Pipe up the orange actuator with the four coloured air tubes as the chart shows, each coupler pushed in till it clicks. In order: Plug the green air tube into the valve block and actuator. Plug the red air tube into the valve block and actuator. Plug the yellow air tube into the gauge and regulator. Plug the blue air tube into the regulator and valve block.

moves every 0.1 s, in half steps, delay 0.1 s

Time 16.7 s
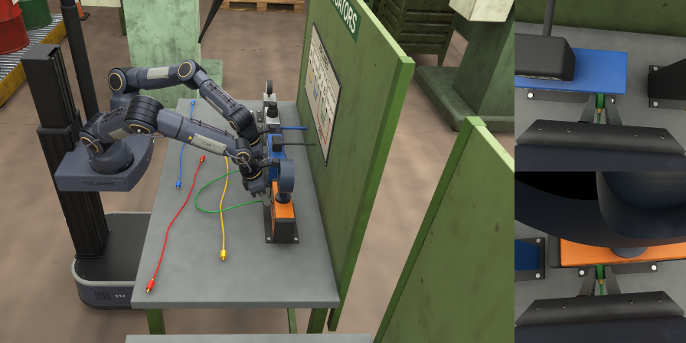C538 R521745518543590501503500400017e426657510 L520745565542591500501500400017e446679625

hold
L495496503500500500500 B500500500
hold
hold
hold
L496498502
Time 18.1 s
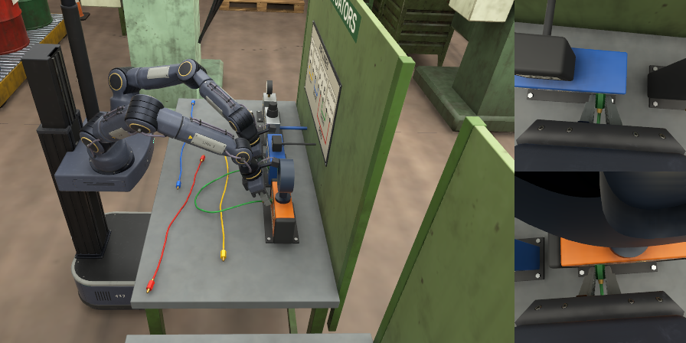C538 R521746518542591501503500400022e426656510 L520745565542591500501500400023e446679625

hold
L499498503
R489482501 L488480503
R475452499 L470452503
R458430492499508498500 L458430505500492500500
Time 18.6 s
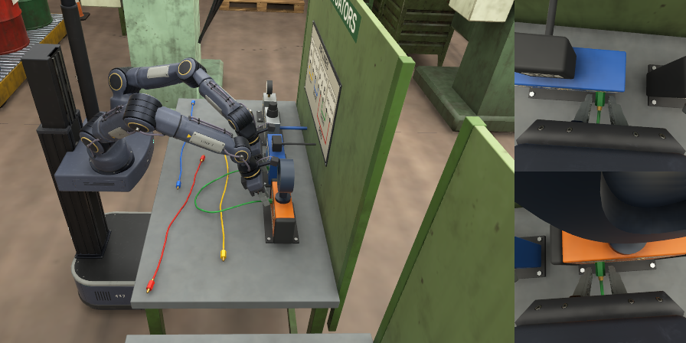C538 R519743518542591501503500400030e425655510 L519743565542591500501500400030e446677626

R446422480500520500500 L449422509500484500500
R441436471500530500500 L452434515500476500500
R443450465500534500500 L453450518500470500500
R443470457500536500500 L455470522501468502500
R441482448501538502500 L455482522501470502500
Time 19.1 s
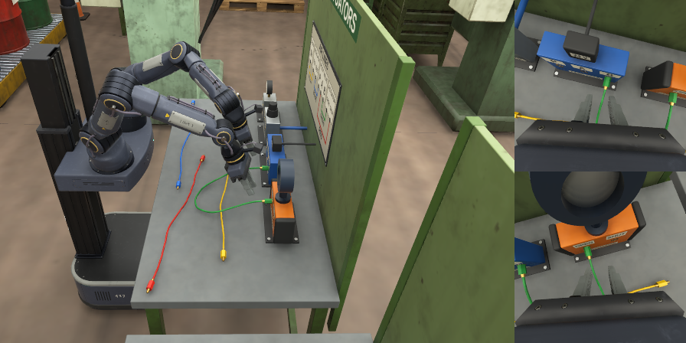C538 R505727511542590492481500402030e411641513 L507727568542591508520500402030e440663629

R434488439500538500500 L455490526500470500500e490480507
R428492430498538501500 L450494529500468500500e490478512
R423496424498536501500 L447498533500468500500
R419498421500536500500 L444498532500470500500
R418498420500536500500 L444500532501472502500
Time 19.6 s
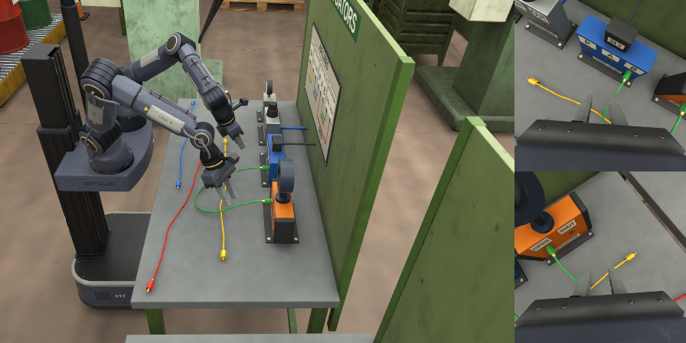C538 R487725493537590478449500414030e399634516 L495725575538591520546500411030e437656631

R417496420500536500500 L442498533501472502500
R420498423499534503500 L445498533500470500500
R420498423499534503500 L445498533500470500500
R418498422500536500500 L442498533501470502500
R417496420500536500500 L442498533501472502500e488482512
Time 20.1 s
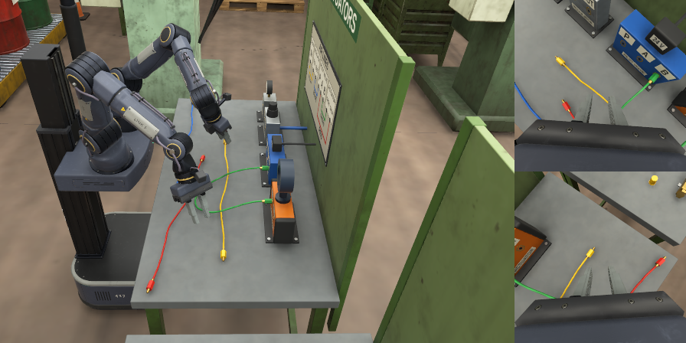C538 R466725472527591468424499435030e390630518 L480725583531591529568500427030e432649634

R418498422498536501500 L442500533500470500500e489484514
R418502424498536501500 L445504533500470500500
R422510427500538500500 L446510531500470500500
R427518433500538500500 L449518527500468500500
R439528443498536501500 L458528523500468500500
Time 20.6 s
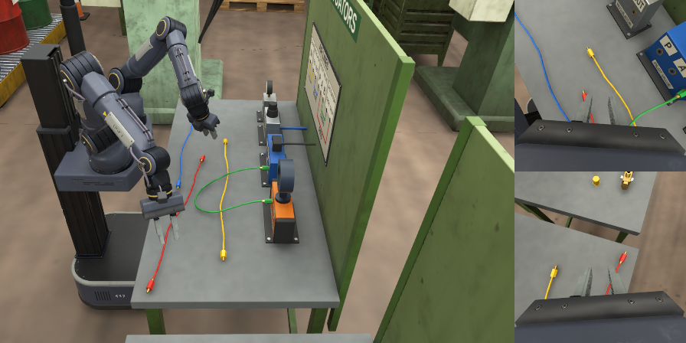C538 R445727452515591461407500464030e386630518 L466727591522591536585500448030e428644638

R444538449498538501500 L461540521501468502500
R454546460500538500500e522522472 L469548518501470502500
R464550471500538500500e525526470 L474552515500470500500
R471550481498536501500 L479550512500470500500
R481544489498532501500 L485548510500472500500
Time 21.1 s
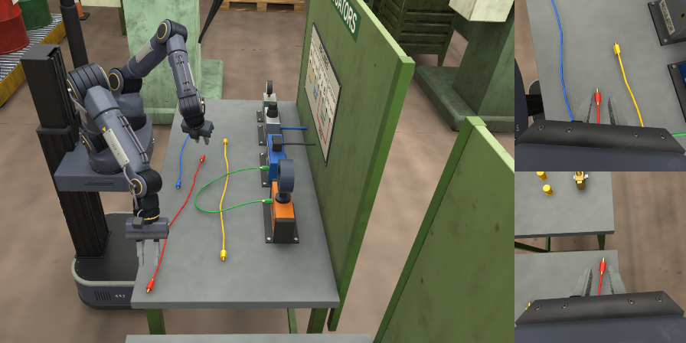C538 R433739440500591458400499497030e392635512 L457739596511590541597500474030e429645636

R488536495499524498500 L491538504500480500500
R493528499499514498500 L495530503500488500500e516520492
R496518502500506500500 L496520502
hold
L498500501
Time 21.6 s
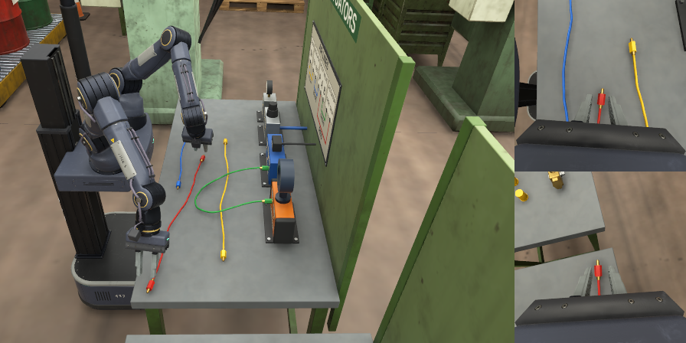C538 R431747439494591458401499513030e398639508 L456747596505590543599500487030e432650633

hold
hold
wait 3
R504518503499502498500 L501518502497502499500
R508538503499504498500 L504538503497506499500
R508550503500504500500 L504548503500506500500
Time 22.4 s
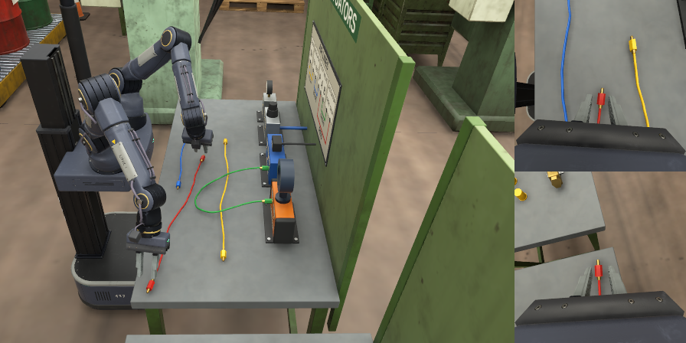C538 R432749439494591458401500514030e399640507 L456750596506591542599500486030e433650633

R503546501 L503544501500504500500
R498532501499502498500 L500532500
R499518503 L499520503
R499508503
hold
